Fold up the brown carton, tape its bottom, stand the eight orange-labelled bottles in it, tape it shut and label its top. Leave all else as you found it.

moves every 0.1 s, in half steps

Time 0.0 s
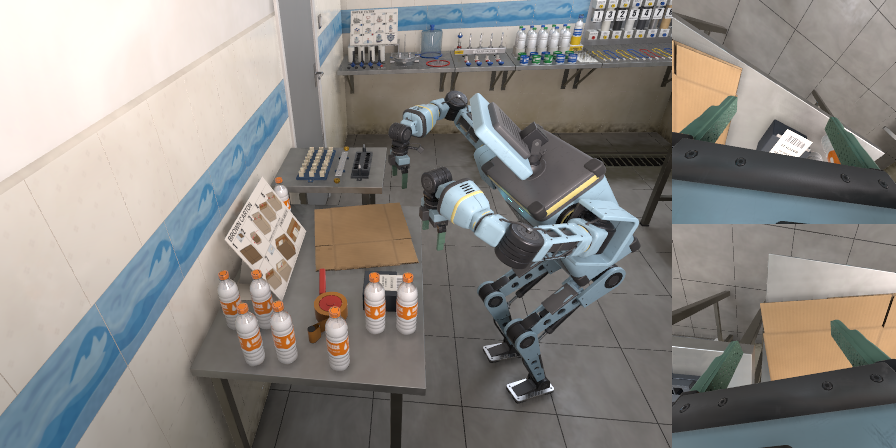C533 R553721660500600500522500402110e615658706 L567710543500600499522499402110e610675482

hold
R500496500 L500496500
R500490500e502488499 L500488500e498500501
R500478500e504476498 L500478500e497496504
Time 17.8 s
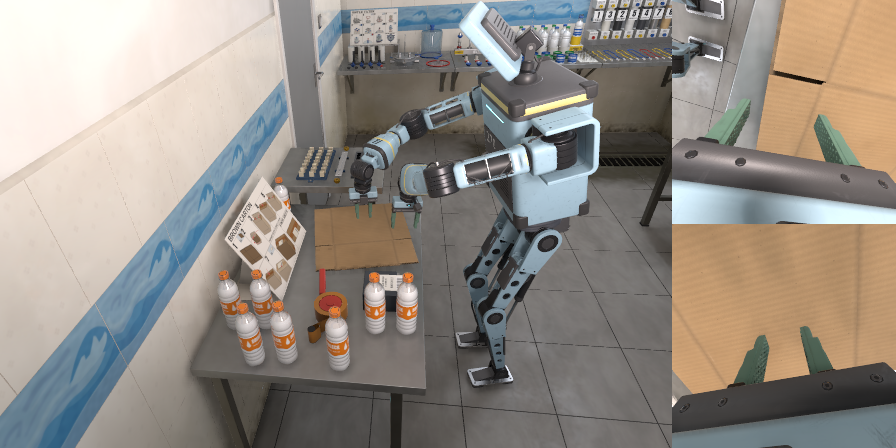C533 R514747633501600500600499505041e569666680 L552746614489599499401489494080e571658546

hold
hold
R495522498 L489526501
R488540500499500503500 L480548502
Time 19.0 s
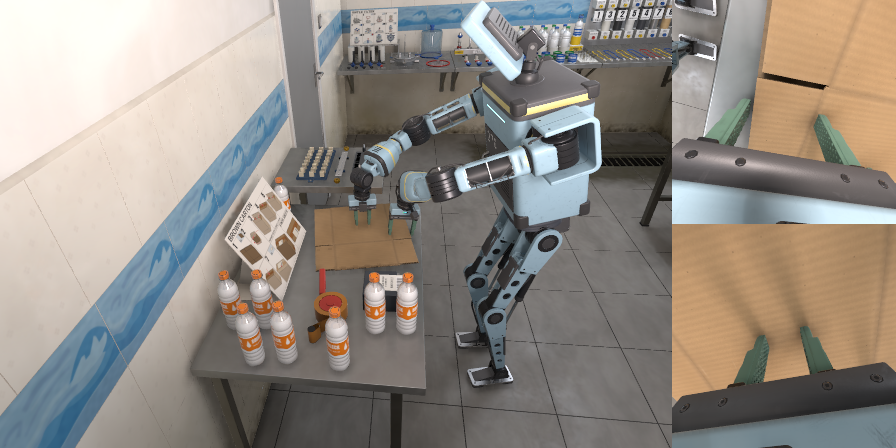C533 R513755633500600500600500505041e571670674 L549754614487599500401487495080e573664549

R497510499500500500500 L493502499
L486502499
L478502498
L482494496
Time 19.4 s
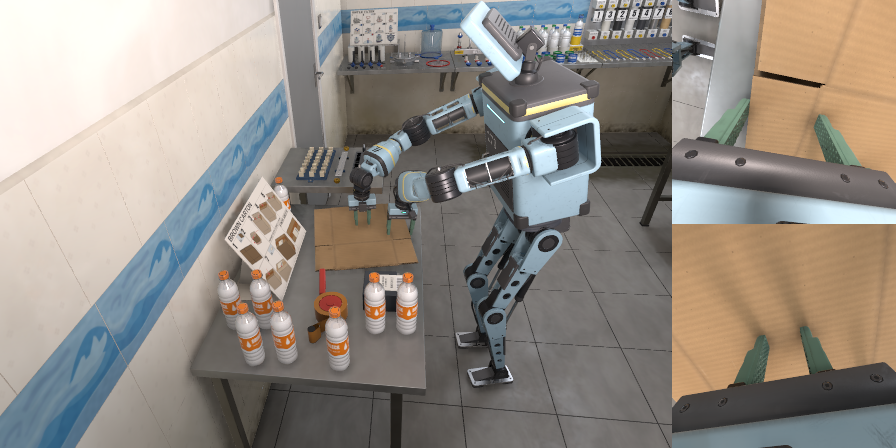C533 R513755633500600500600500505040e571670674 L547754614490599500401490495081e573664549

L483484498
L486470499
L485460501e489470492
Re498498501 L481456499508500502500e489468481
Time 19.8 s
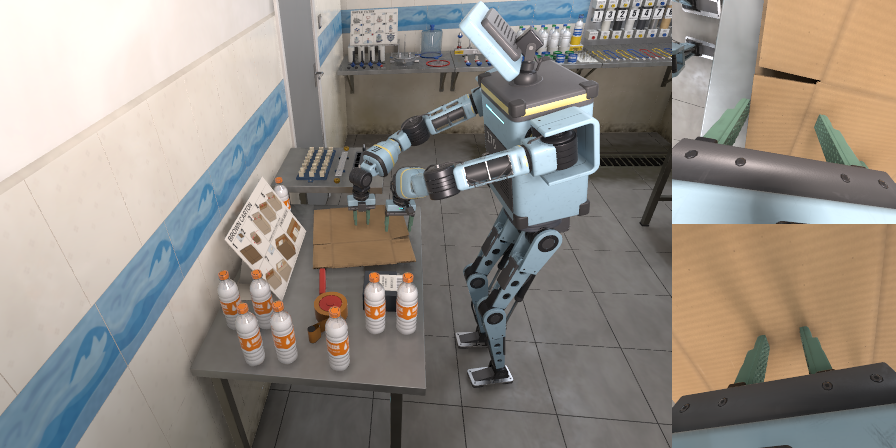C533 R512755633499600500600501505039e570670674 L545749614491600500401491495082e572661548

L477456499513500502493
L470456498517500502500
L466460500520500503488
L463464500520500503500
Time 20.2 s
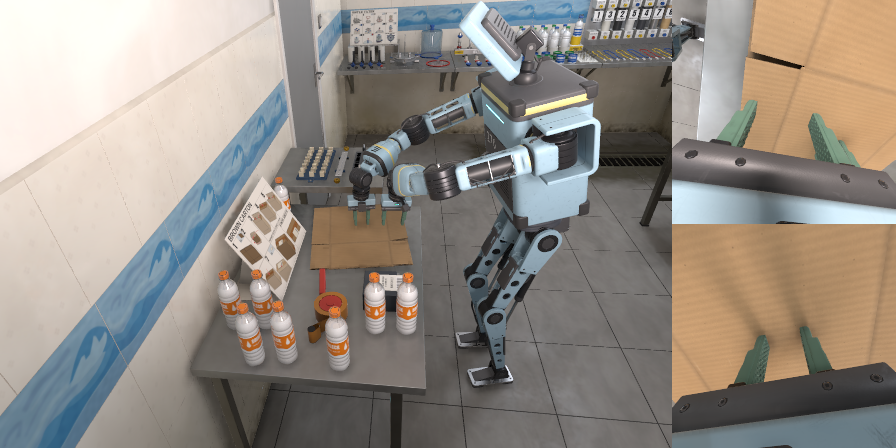C533 R512755632499600500600501505040e570669674 L540740614489599513401490495065e571657541

L470478498521500500490
L474490498518500499500
L478506498513502499485
L489526501508502502500
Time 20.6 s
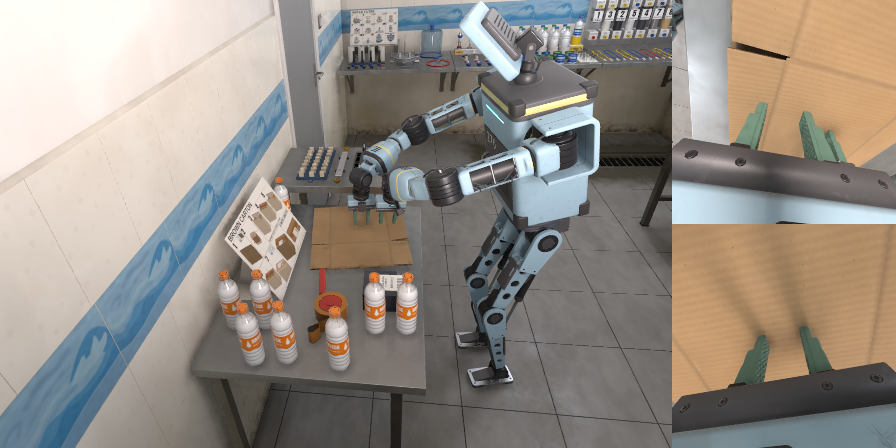C533 R512755632499600500600501505040e570669674 L534739613489596524401490495040e571658535

L500540500505500502483
L510542501
L513532499500500500474
L519520501e501504502
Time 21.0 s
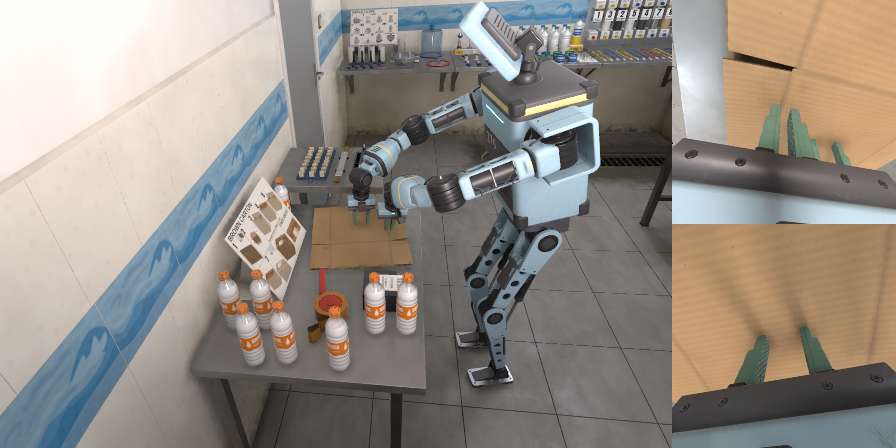C533 R512755632499600500600501505040e570669674 L537747613489596526401490495003e573663535

L522508502
L514500501
hold
hold
hold
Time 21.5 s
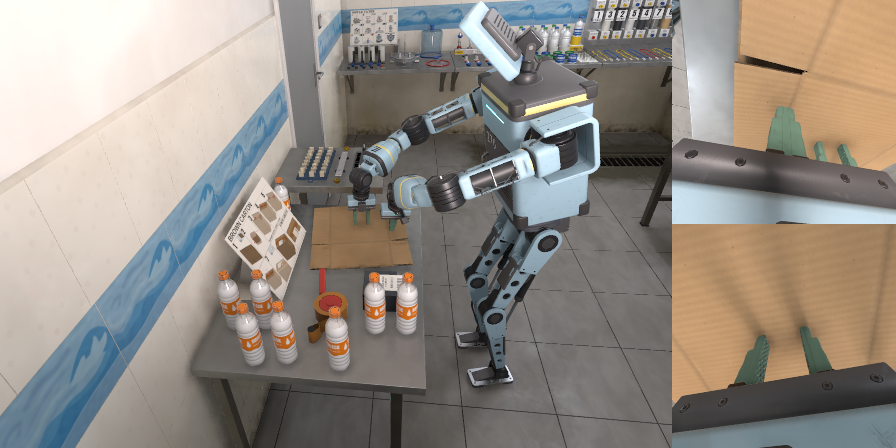C533 R512755632499600500600501505040e570669674 L539747614489596526401490495000e573663535

R505512502 L506500499493500499540
R505514502 L515498499487502501540
L518496499482502501540
L517496498481502499540
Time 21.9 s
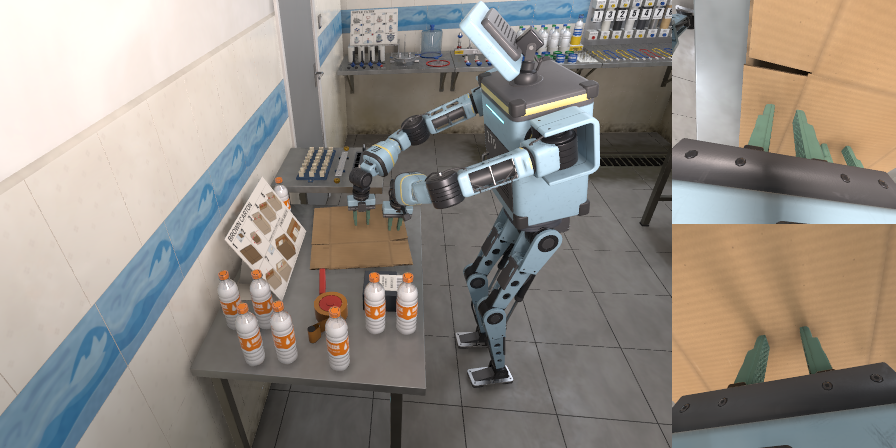C533 R512755632499600500600501505040e570669673 L542747613489598518401489496032e572661538

L514496497481502499540
L514494497484502500534
L516494496484502500500
L514498497484502500500
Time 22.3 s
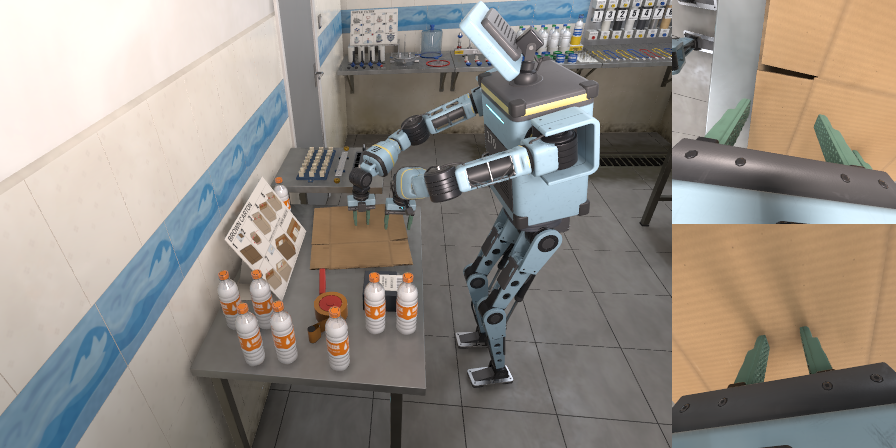C533 R512755632500600500600500505040e570669673 L545746613489599505401489499080e571659542

L509516500488502500500
L501532502
L497538499
L493530499
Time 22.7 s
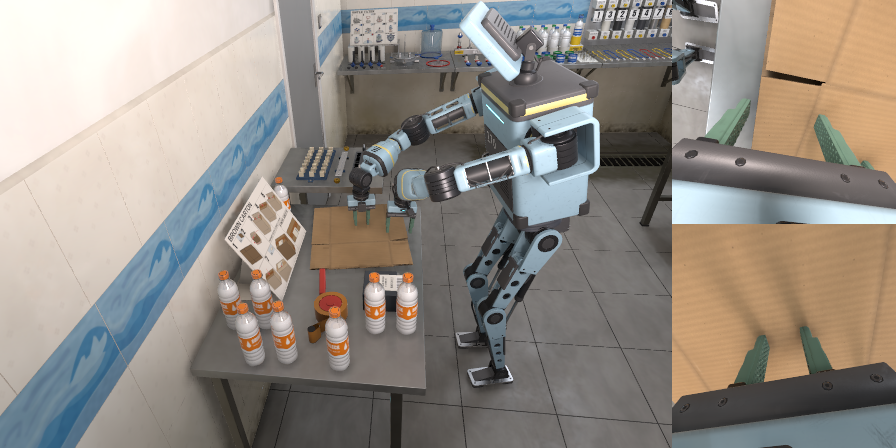C533 R512755632500600500600500505040e570669673 L546751612490599500401490500080e572662546

L487518501e503506510
L479502500e500496509
L479484500e496488502
L482470501
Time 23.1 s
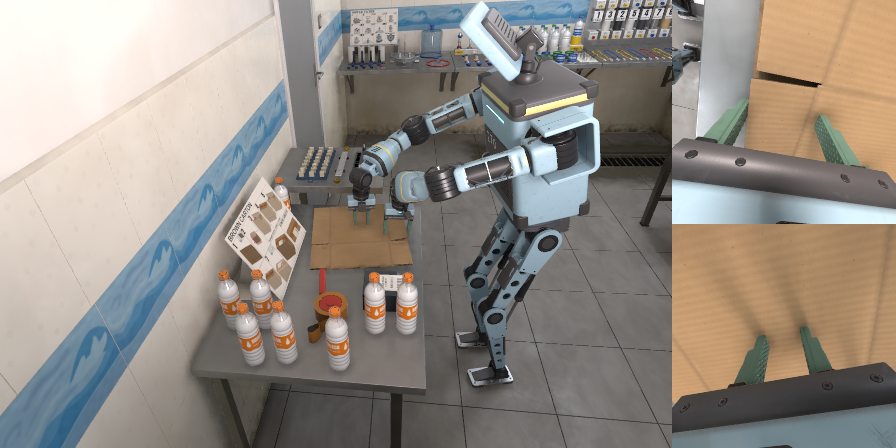C533 R512755632499600500600501505040e570669673 L544752612490600500400490501082e573662548

L476462502507500501500
L469458501514500501493
L464456501519500501500
L460456502520500503486
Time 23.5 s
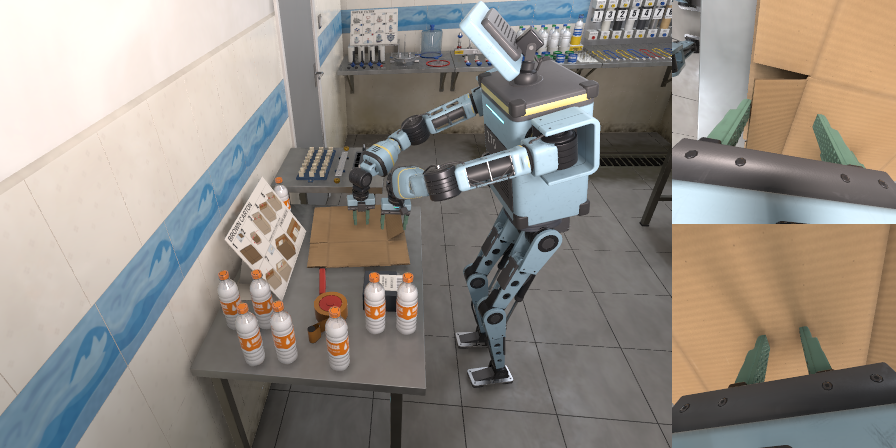C533 R511755633499600500600501505039e570669673 L540744612491599508400491501077e571659542

L458464502520500503500
L457472501522500502488
L462486501519500501500
L470502498514500501484
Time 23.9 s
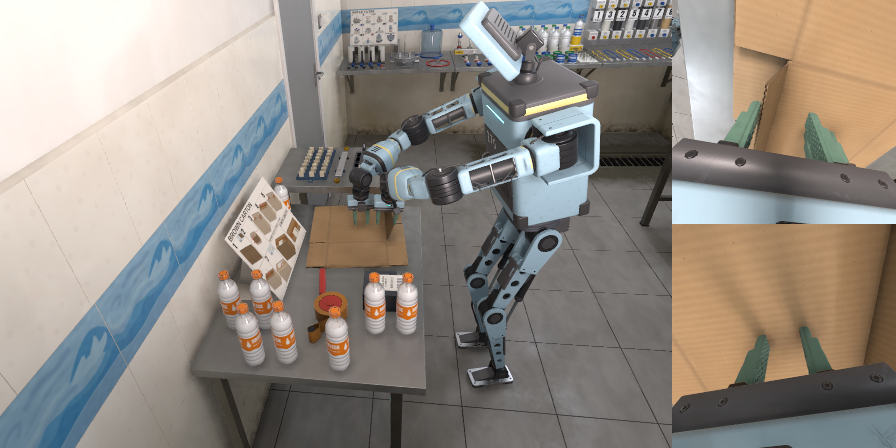C533 R512755633499600500600501505039e570669673 L533738613491597522400490501056e571658536

L482524501
L493542499505498502482
L504542500e506520503
L507536496501498502473e503512501
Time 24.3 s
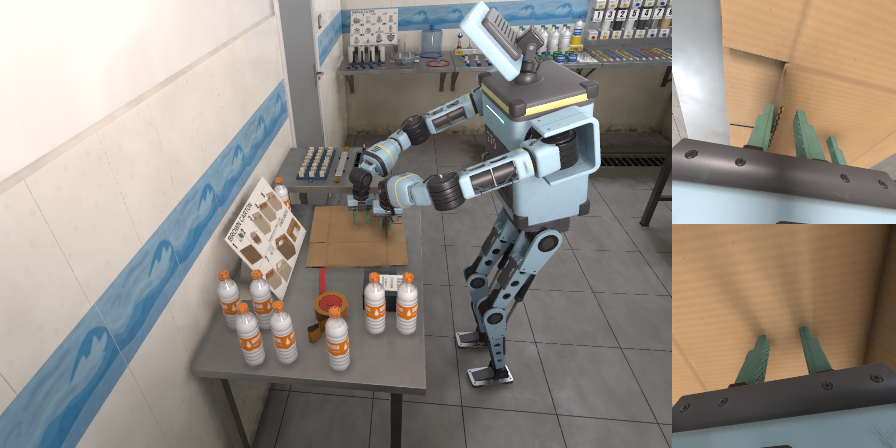C533 R512755633499600500600501505039e570669673 L532745613491596526400491500025e573663536

L513522499
L515512499
hold
L506504499
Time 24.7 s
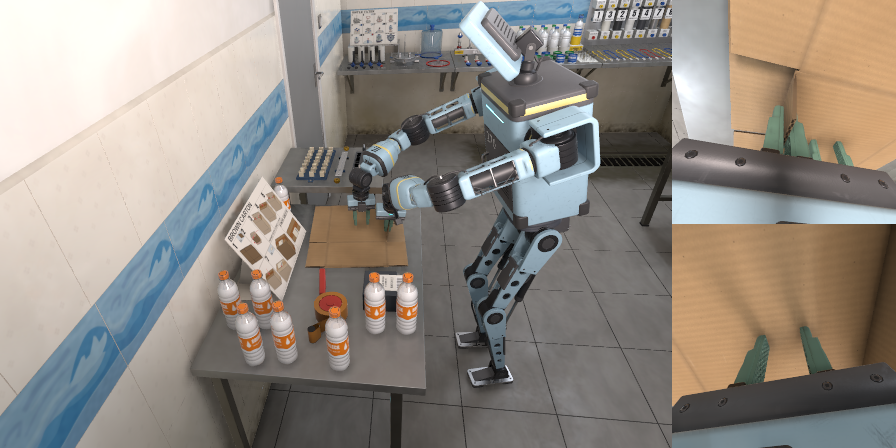C533 R512755633499600500600501505040e570669674 L535747613489596527401489501004e573663535

hold
hold
hold
R507470501500500500511
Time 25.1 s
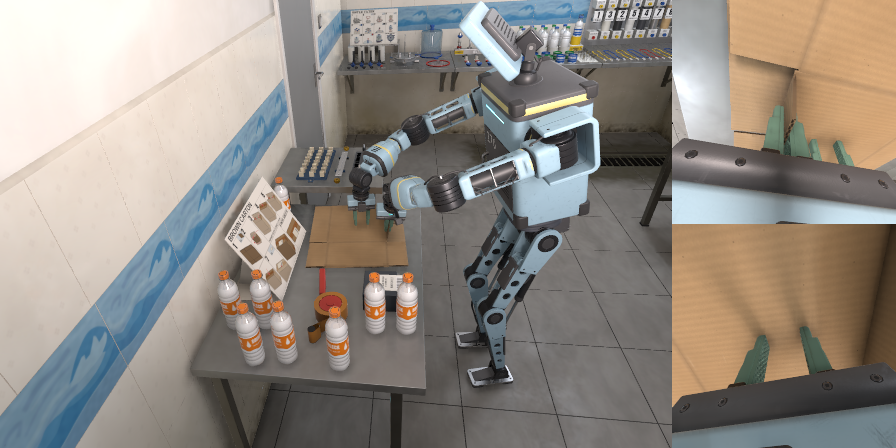C533 R512755633499600500600501505040e570669673 L535747613489596527401488501003e573663535

R507424501
R497390499495498512500
R501390497489498522500e501442586
R513396499485498527500
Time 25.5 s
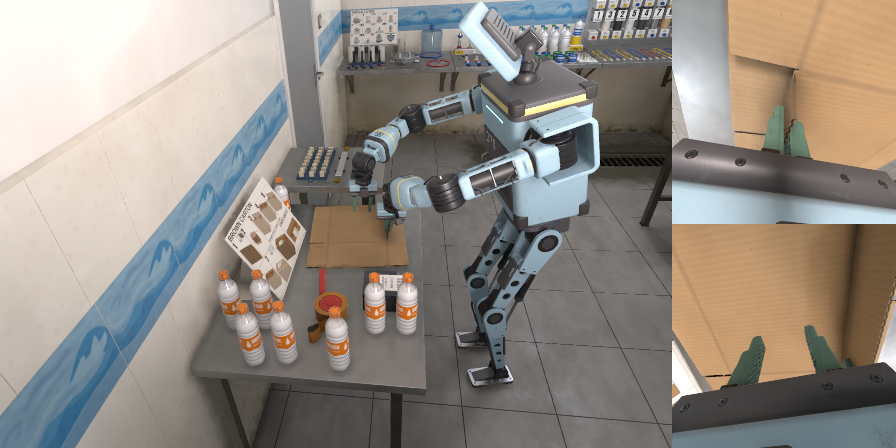C533 R513736632491600496599509506051e569660688 L535747613489596526401489501003e573663535

R526398502486496528500 L502500499500498496500
R542408502485496531500 L497470499499498487500
R555412504485496531500 L493434499500498475500
R564416504485496531500 L487414501499500473500
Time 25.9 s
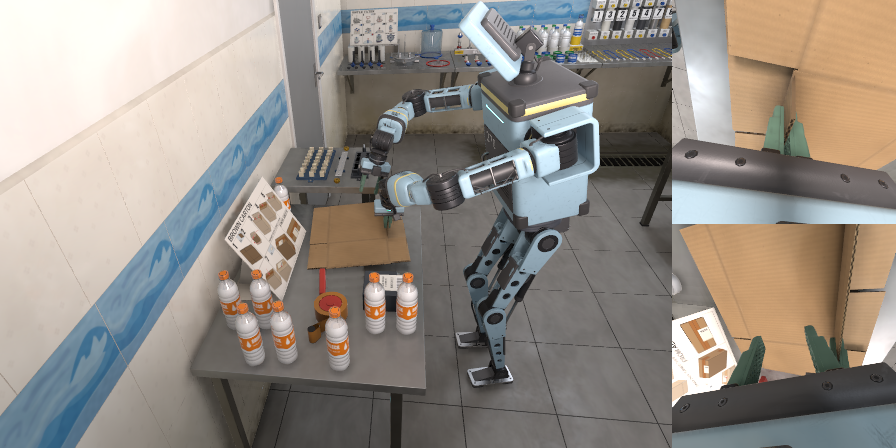C533 R521714633469594485594532506051e575652708 L534740612497597526400497500003e572660535

R565418503485496531500 L487416501500500475500
R565420503487496530500 L487418501500500479500
R564418504487496530500e542478557 L485416501500500484500e490458510
R565416503487496530500e541478550 L482416501500500488500e490456510
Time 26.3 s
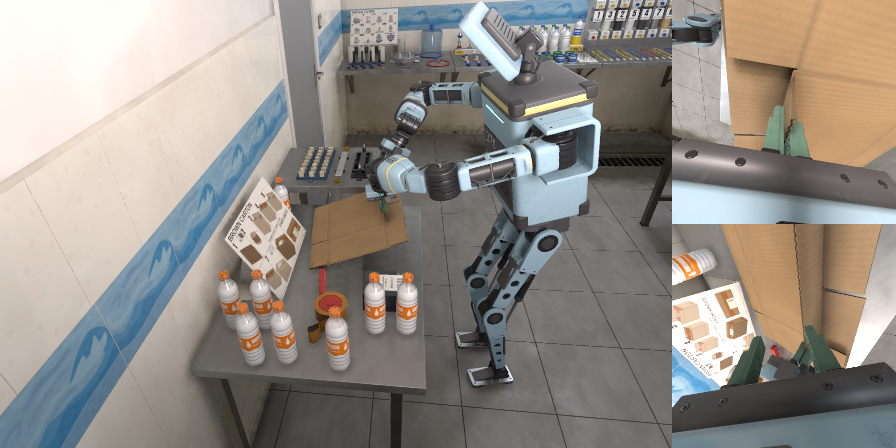C533 R534696634448582474584554504051e584647723 L531722612511596526401512500003e570653537

R562422496487496530500e535486538 L481416499500500491500e493458508
R534450466489496526500 L479418500500498496500e495460507
R506480440491498521500 L475418500501500502500e496458505
R495500450495498512500 L472420499501500506500e496456502
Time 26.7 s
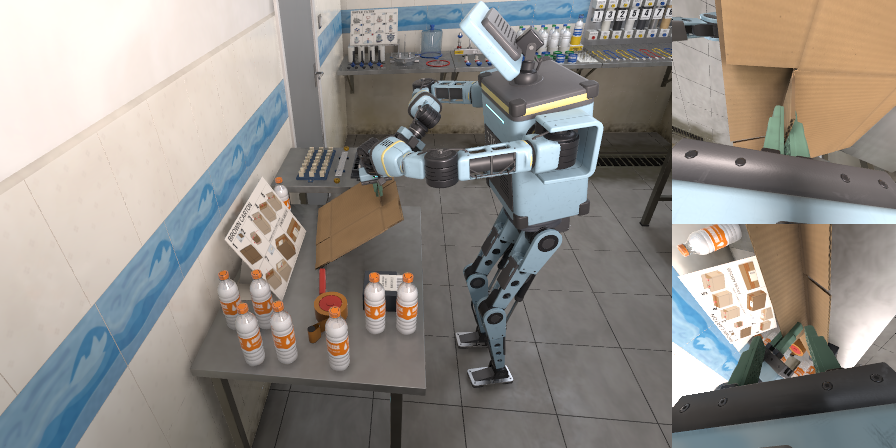C533 R542684628434567466571570500051e585647723 L527703612513596526401514500003e568643538

R497502481 L472424499501500511500
L485452501
L496484502
hold
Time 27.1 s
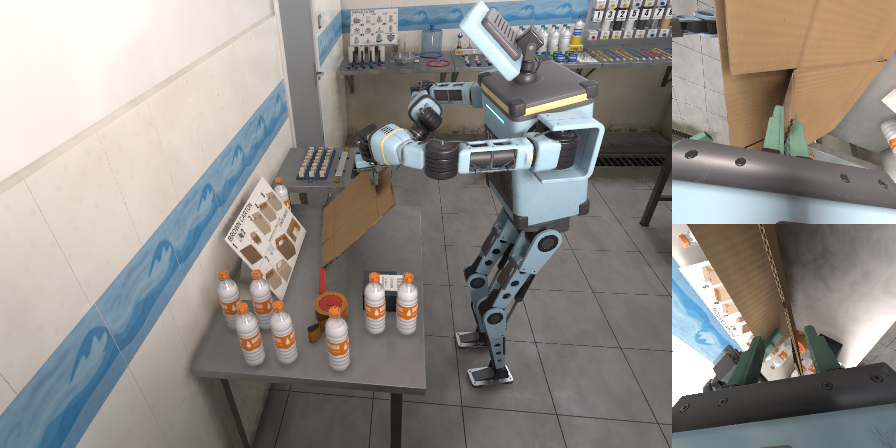C533 R542684626433566466570571500051e584648722 L523693612509596526400509500003e568637538

hold
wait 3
L500502500
hold
hold
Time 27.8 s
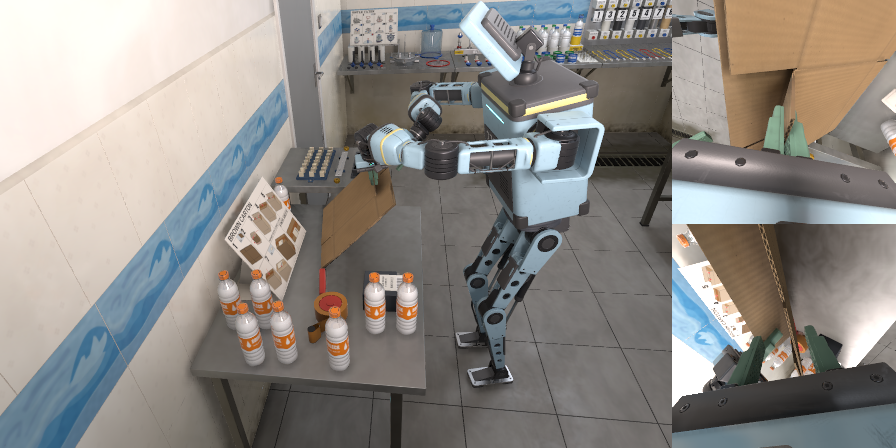C533 R542684626433566466570571500051e584648722 L523693612509596526400509500003e568637538

R486518496 L500502500
R472532495
R465538494
R464536497500500500480
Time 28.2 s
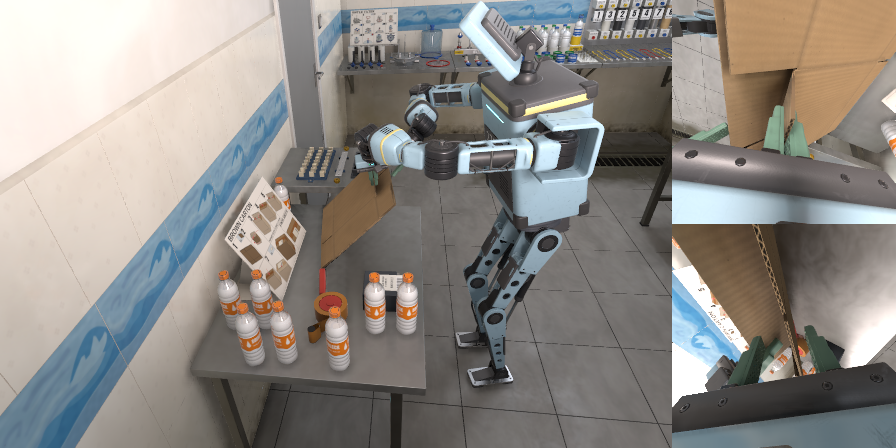C533 R536691625433566466570571500051e583651720 L523693612509596526400509500003e568637538

R464536501500502500500
R467534502
R479520500
hold
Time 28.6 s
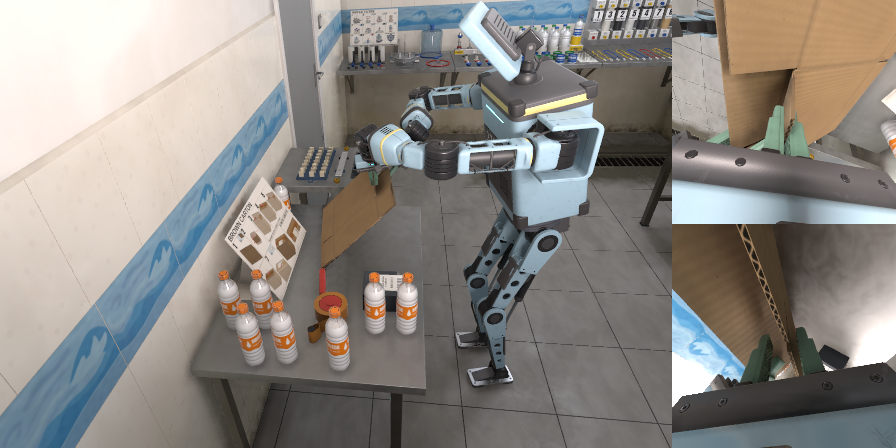C533 R531696625433566466570571499031e583654719 L523693612509596526400509500003e568637538

hold
R503502501500500500470
R501502502
R500500500
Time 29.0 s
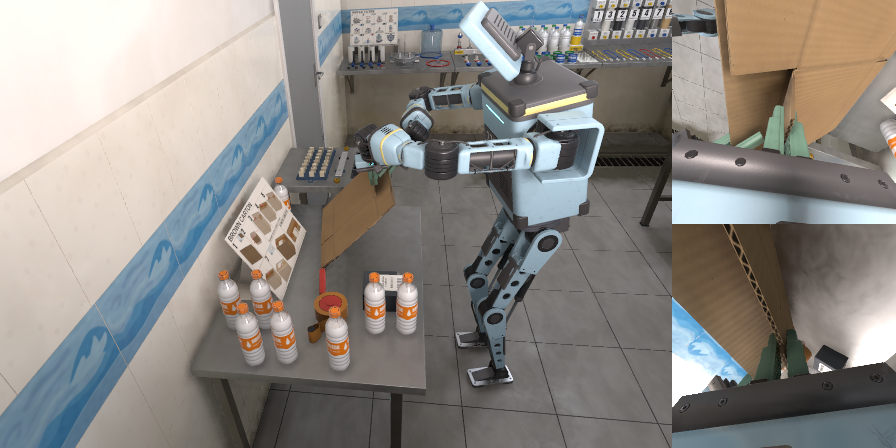C533 R531697625433566466571571499004e583654719 L523693612508596527400508500003e568637538

hold
hold
hold
R496466500500500491500 L500472500
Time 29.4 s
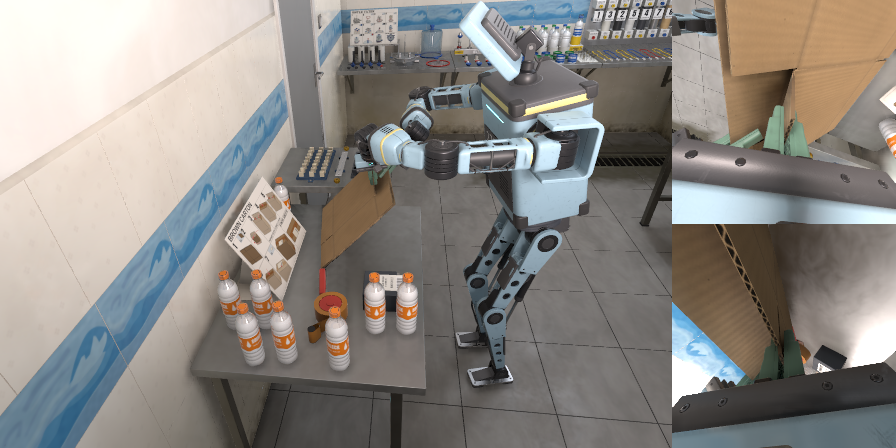C533 R531697625434568466572570500003e583654719 L523692612508596526400509500003e568637538

R498438501497500479500 L493440499
R501424502498500471500 L484422495500502500500
R509434504499500469500 L478428494
R514440508498500467500 L472436490e502464520
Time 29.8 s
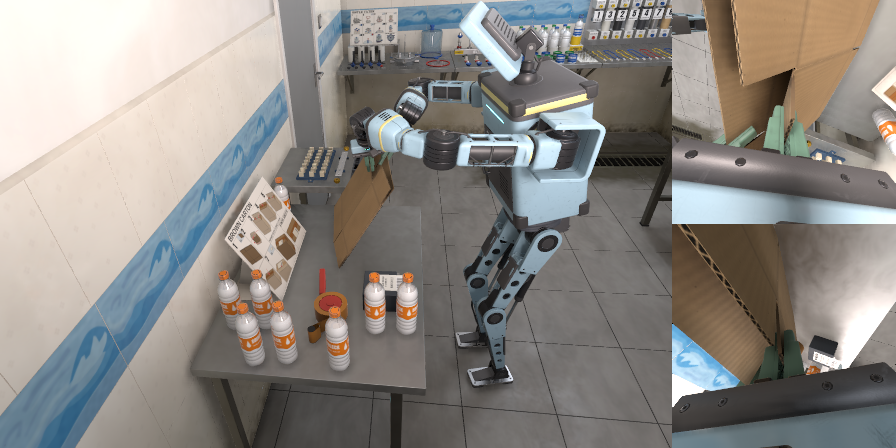C533 R532682625451580467585553500003e580643718 L520676612509596526400509501003e568631541

R516448512499498464500 L465448487500498500500e504468523
R516454516498498462500e499460503 L463462482500496500500
R519462522498498462500 L461476476499496498500
R521466530497498465500 L458490466500496500500
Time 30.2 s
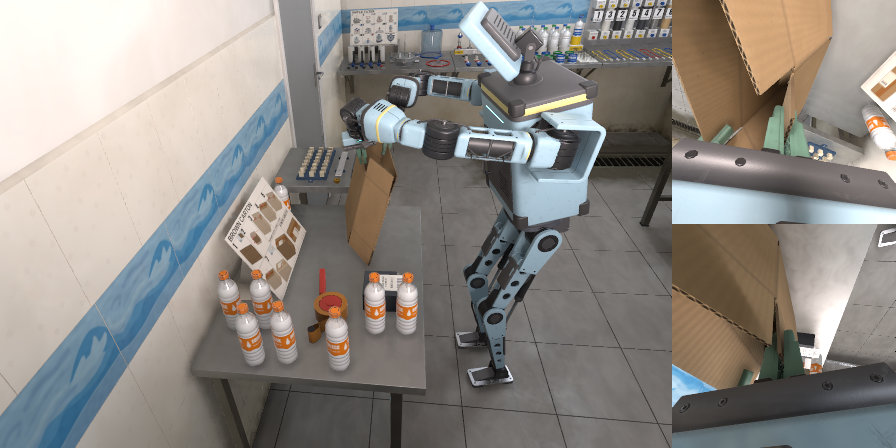C533 R536674628476591466596527503003e579635717 L513668609511596527401512498003e569626548

R521472539498498467500 L458502457500496500500
R517476557499498473500 L461508442499496503500
R513480570498496480500 L467508427498496508500
R500486580498498488500 L482506417499496510500
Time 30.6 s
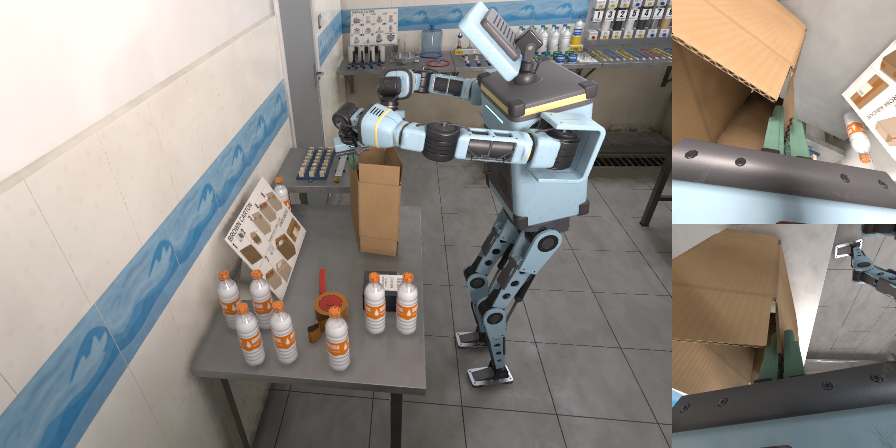C533 R540670640495594466599508509003e582634721 L506669597507596527401509493003e569626546

R487488580498498492500 L500502418498496508500
R473492576498500496500e527496529 L519500421498498505500e510494394
R462496571499502498500 L533502427499500503500e517492395
R446496564 L549502435
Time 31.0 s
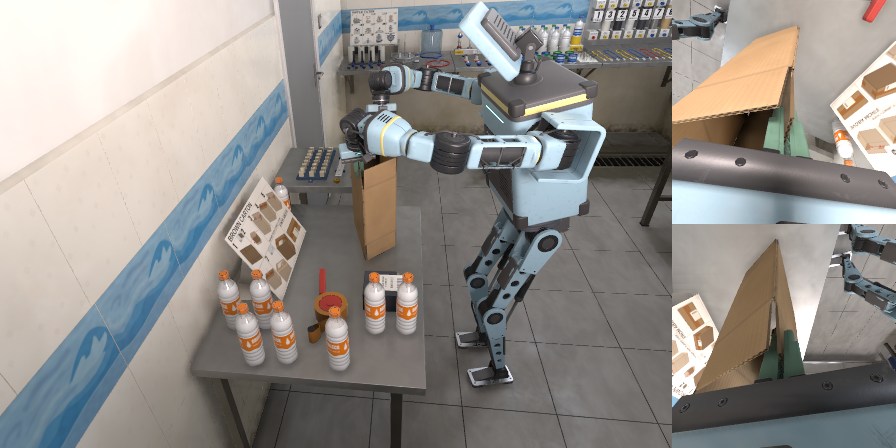C533 R533669655500594466599504512003e587634727 L510669582503596527401506489003e571625524

R441498551498502501500 L554504448500500500500
R460498531 L537502468
R485498518 L510504481
R514498504 L482506492
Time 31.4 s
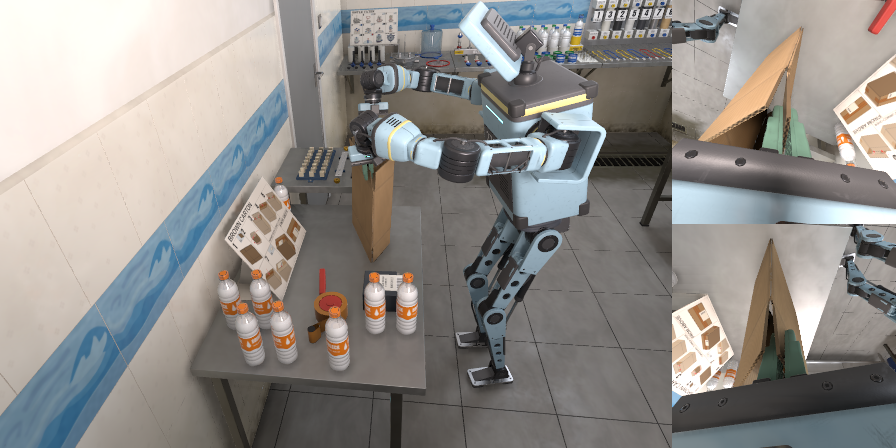C533 R528669658499594465599505513005e586634725 L516668579503596529401506489005e574626513

R532498487 L463506500495502503500
R535500467 L458506507
R529500452 L466504512497504504500
R521502443499502503500 L474506510498502505500
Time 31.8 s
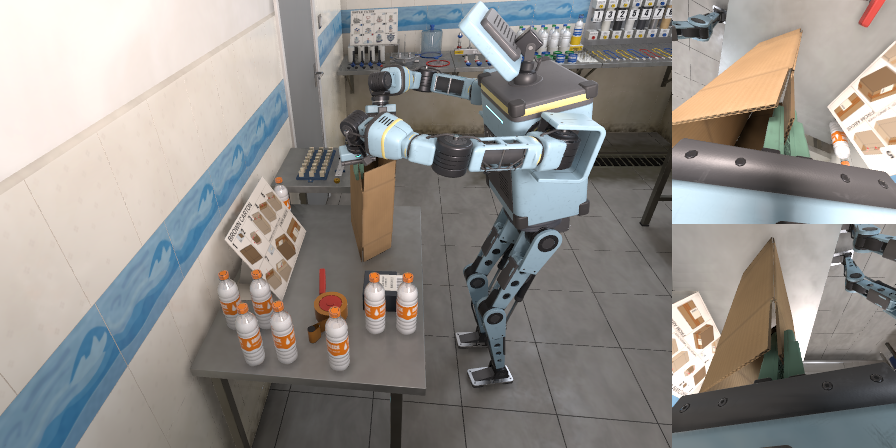C533 R535669650499594466599505511003e586635725 L508669581501596528401505489003e571626521

R516502441498502505500e484494484 L478508510498502508500
R511502441498502508500e486494483 L486510517496502514500
R510506447497502511500e488500486 L493514524494502519500
R505508468 L498514517
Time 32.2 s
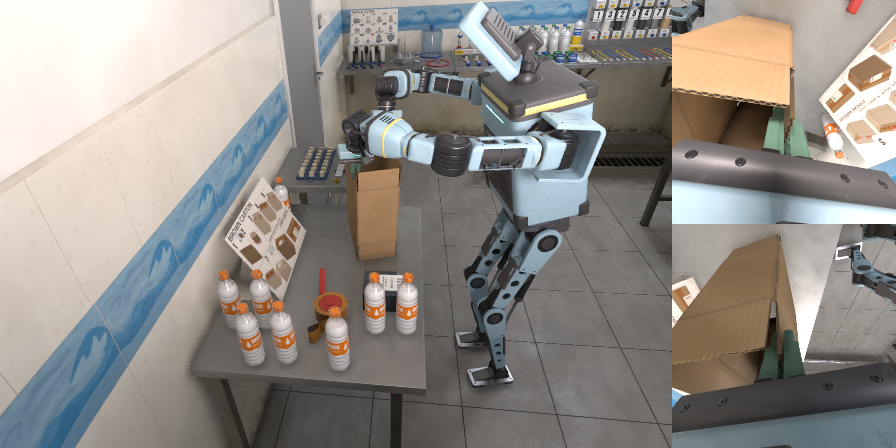C533 R538671638494594465599510511003e582634721 L505670584491596527401494489003e571626523

R501514490498502505527 L501520506496502505527
R497510499 L501514502
hold
R500500500500500500500
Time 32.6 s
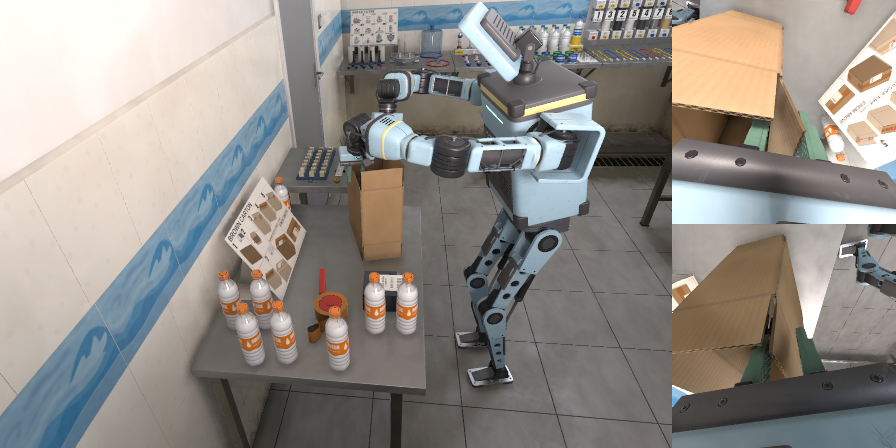C533 R537672638492593465599512510030e582635721 L505673585491596525401493490030e571627523

R502494504 L502492499
R503466514 L502464492e505476497
R505436525 L505432484
R507418530 L506416478
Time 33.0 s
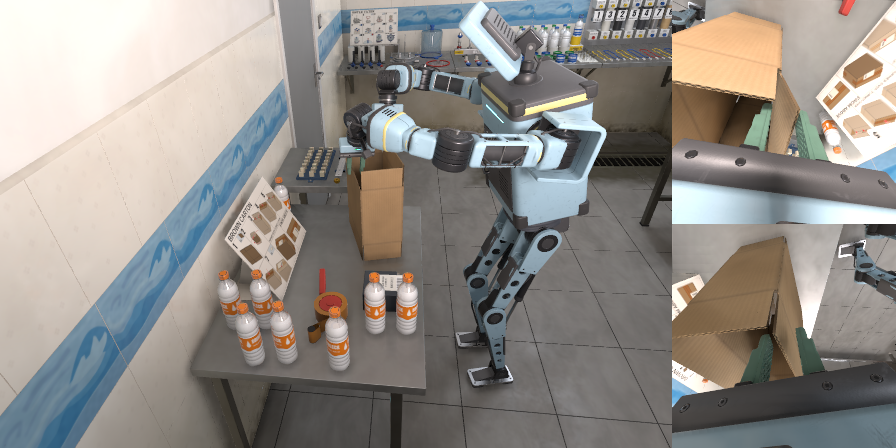C533 R538663642492593465599512510030e584632723 L506662582490596526401493490030e572623522

R509428529 L509428479
R505454518 L504452486
R500484504 L500482496
hold
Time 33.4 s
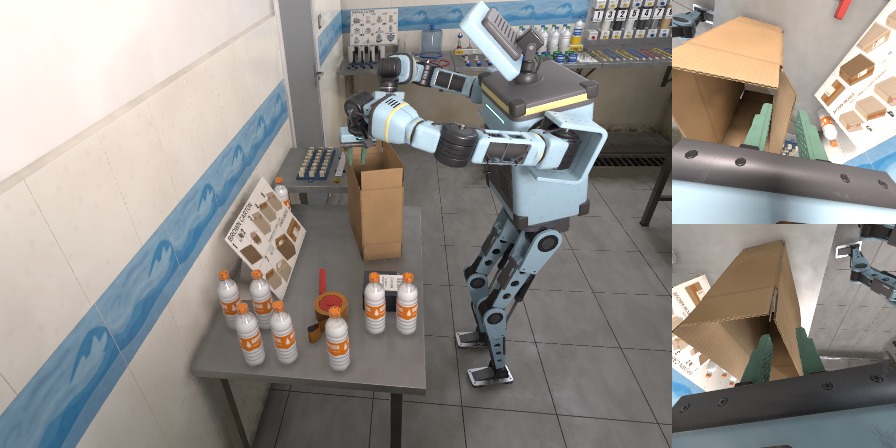C533 R539655645493593465599512510030e585628724 L507655580491596525401493490030e573618521

hold
hold
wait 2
R500500500 L500500500
hold
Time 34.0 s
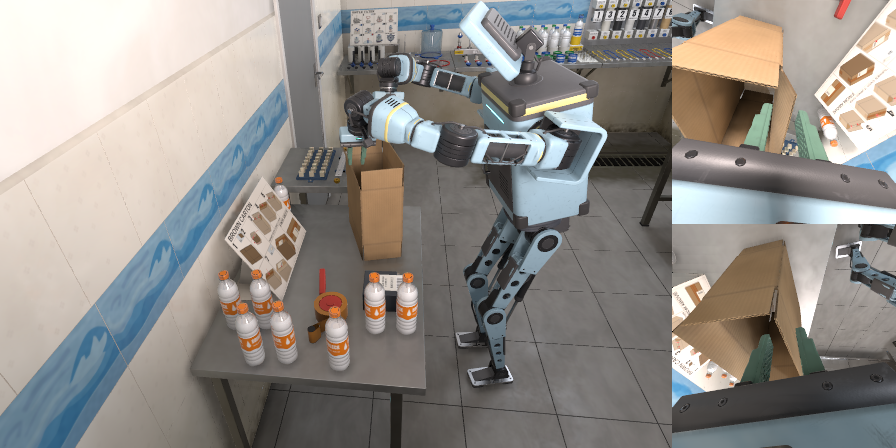C533 R539655644493593465599512510030e585628724 L507654580491596525401493490030e573618521

hold
R485500506496524489470 L514500492501524506470
R470502512494548476500 L528502485502550512500e512504455
R466504512494558472500 L533504482502560517500
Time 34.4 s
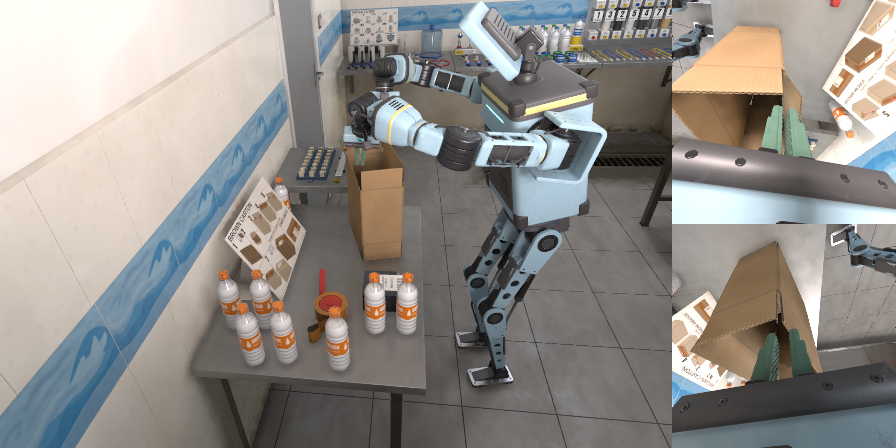C533 R535655646495593464599500488008e584628723 L511655578491596528402487513000e574619516

R465502510494558472500e492492489 L533502484502560517500
R464502513495558471500e492490489 L533500484502560517500
R465502515495556471500e491492487 L533502484502560517500
R466506512495556471500 L534508483502558517500
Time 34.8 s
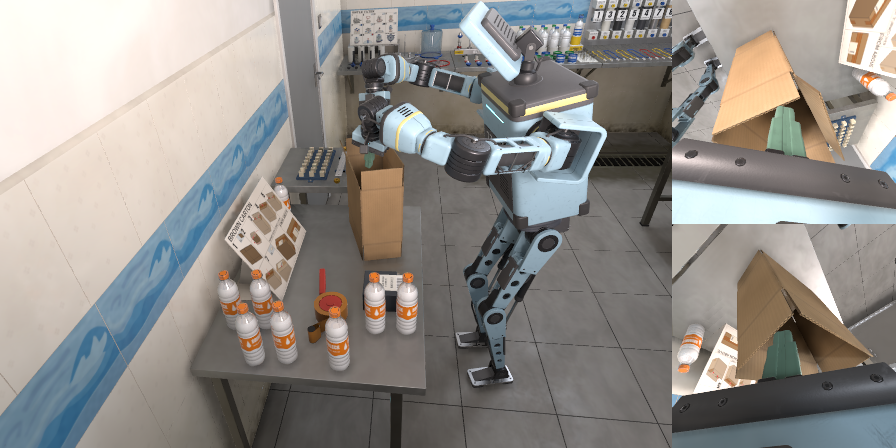C533 R527656649500592462583479448000e582627720 L518655575492594533420474554000e577622507

R466502512497558470500 L533502484503558519500
R466506512497556470500 L533506484503558521500
R466508512497556470500 L533508484503560521500
R467512511499556469500 L531512485503558521500e519516464
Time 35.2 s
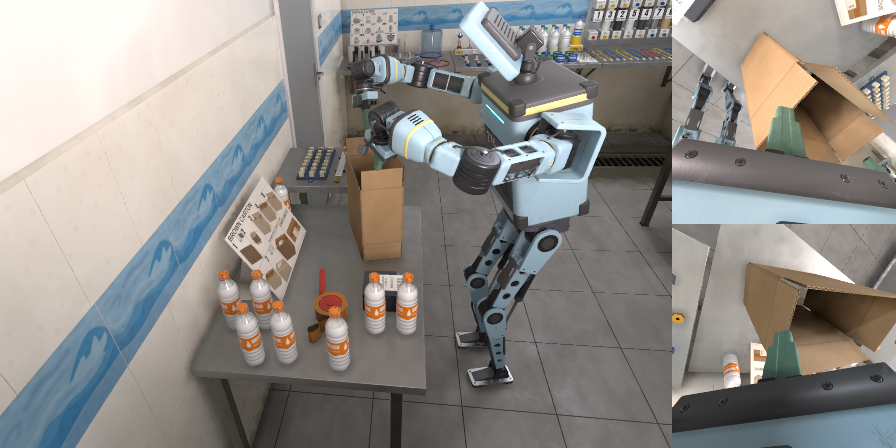C533 R520657651504591459547462420000e579627717 L525657571492592538455463581000e581626498

R469518510500554470500 L527520487503556521500
R475540509501544477500 L521540488502544517500
R483556507502530483500e496516497 L514556492502530512500
R491544505501516490500e500510500 L508542498501516506500
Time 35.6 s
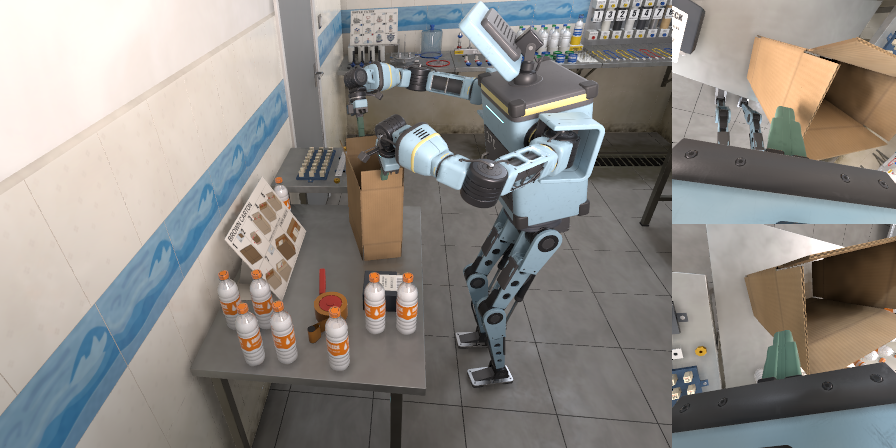C533 R515666653507591459516458411000e577629714 L529666569493591541484458589000e585632492

hold
hold
L502504499
hold
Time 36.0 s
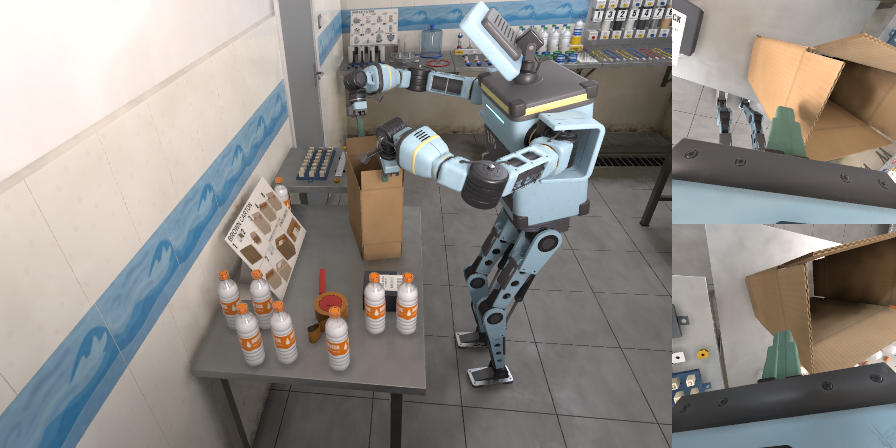C533 R515667653507591459515458410000e577629714 L529666570493591541485458589000e585633491

hold
L497500499
R500498500
hold
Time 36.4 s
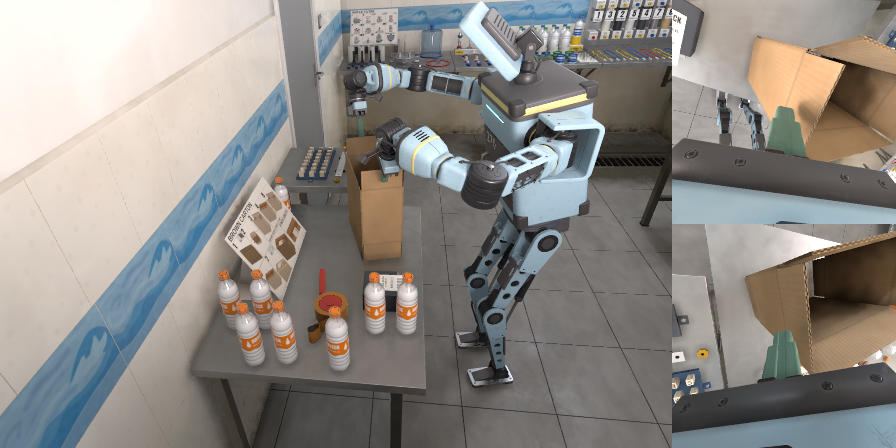C533 R515666653507591459515458411000e577629714 L529666569493591541485458589000e585633491

R499500498
hold
hold
R501504486 L493504517
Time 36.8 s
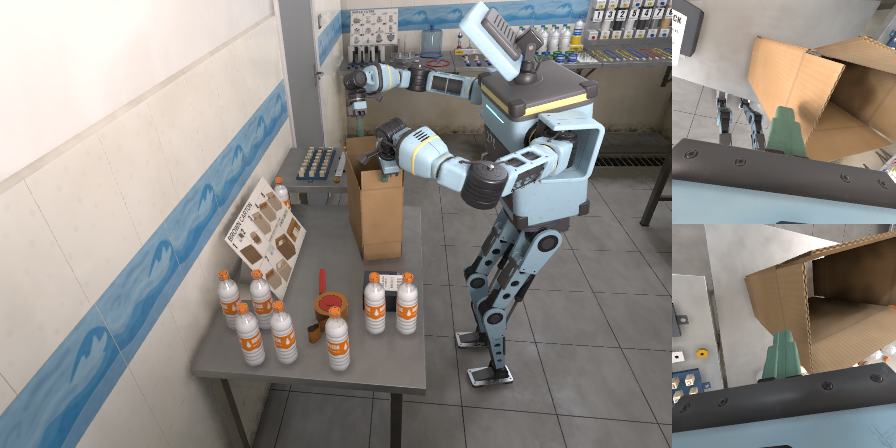C533 R515667653507591459515458411000e577629714 L529666570493591541485458589000e585633491

R504506470500502500500 L490508535
R505506463504502503500 L489506542496502497500
R505502463508500502500 L492502539492500498500
R506506458513500502500 L493504541487500498500
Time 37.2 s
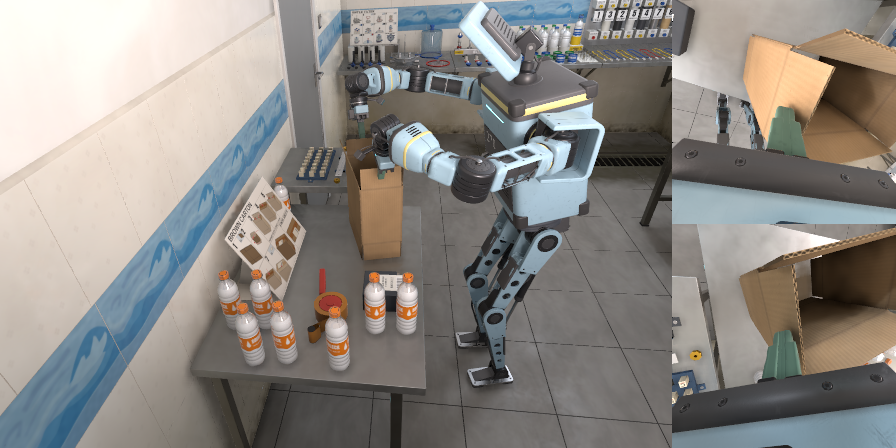C533 R516668645506592462514462409000e575629711 L527668578494593537485462591000e580633499

R509514454514500501500 L495512544486500499500
R507526455514500501500 L495526544486500499500e474488553
R505534459515498503500 L494536542486500499500
R505542468515498503500 L494542531485500497500
